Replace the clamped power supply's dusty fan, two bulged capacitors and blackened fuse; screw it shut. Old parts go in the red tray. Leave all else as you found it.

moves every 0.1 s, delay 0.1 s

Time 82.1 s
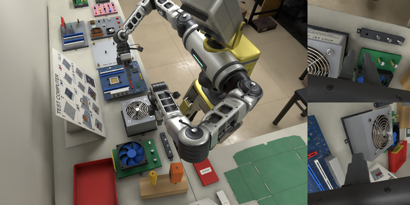C553 R469715446520571432520429432000e499659540 L503719388500600500528500404016e528644321

L482510533
L489516518e486508519
L496518505
L500511500
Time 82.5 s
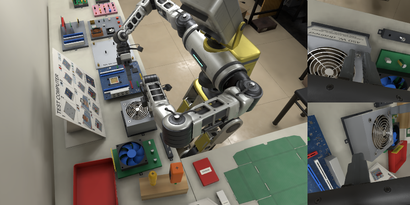C553 R469715446520571432520429432000e499659540 L497724399501600500528500404016e517647333

L501504500
hold
L500500500500501500484
hold
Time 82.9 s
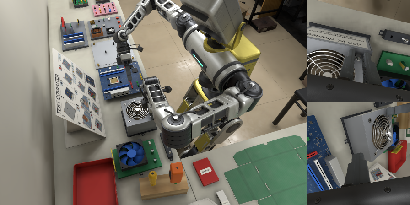C553 R469715445520571432520429432000e499659540 L497726399500600500528500404016e517648333

hold
hold
hold
hold
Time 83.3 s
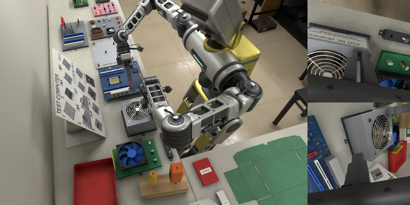C553 R469715445520571432520429432000e499659540 L497726399500600500527500404008e517648334

hold
L500495500
L500488500
L500476500
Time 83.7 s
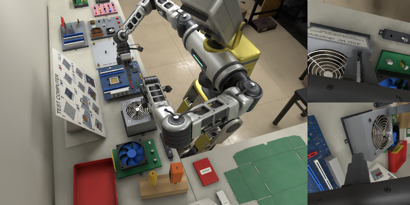C553 R469715445520571432520429432000e499659540 L497724399500600500527500404008e517648333

L502469497
L513476484
L526490471500500500500
L531504465e528497468
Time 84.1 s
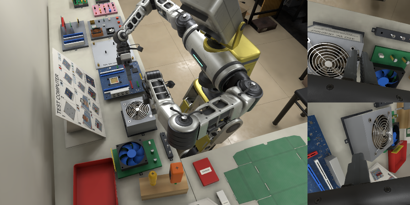C553 R469715446520571432520429432000e499659540 L501714395500600500527500404008e520642329

L530516467
L520530478
L510540489
L503540496
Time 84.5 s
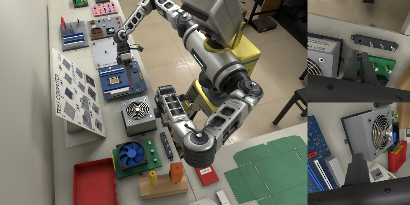C553 R469715445520571432520429432000e499659540 L512723383500600500527500404008e531645317

L501533499
L501519500
L500506501
hold
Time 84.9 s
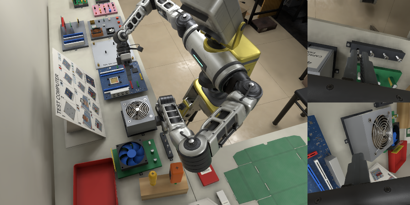C553 R469715445520571432520429432000e499659540 L512735383500600500527500404008e530653318

hold
hold
hold
hold
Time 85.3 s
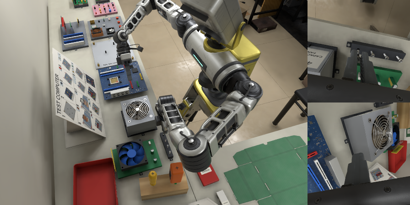C553 R469715445520571432520429432000e499659540 L512735383500600500528500404008e529654318

L499502500499499500500
L499504500498499501500
hold
L500501500499500500500
L500504500
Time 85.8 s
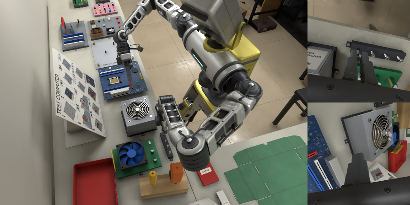C553 R469715445520571432520429432000e499659540 L512736383499600498528499404008e528654319

L500507500
L500506500
hold
hold
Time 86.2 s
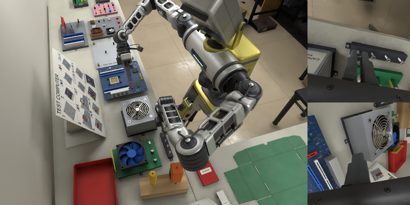C553 R469715445520571432520429432000e499659540 L512738383500600498528498404008e528655319

hold
L500506500e498501501
L500511500e498503502
L501508500
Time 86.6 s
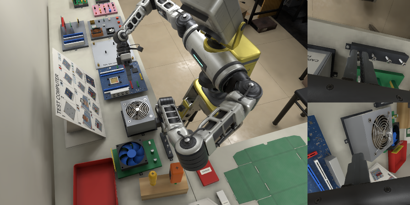C553 R469715445520571432520429432000e499659540 L512740383500600498528498404008e528656319

hold
L500500500
hold
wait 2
L500500500500500500510
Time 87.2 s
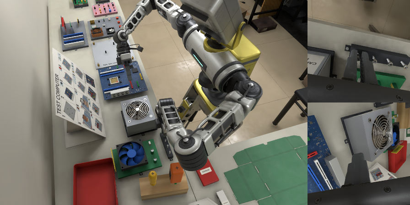C553 R469715445520571432520429432000e499659540 L512741383500600498528498404008e527656320

L500500500500500500508
hold
hold
hold
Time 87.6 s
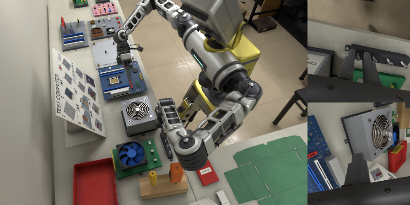C553 R469715445520571432520429432000e499659540 L512741383500600498528498404016e527656320

hold
hold
hold
hold
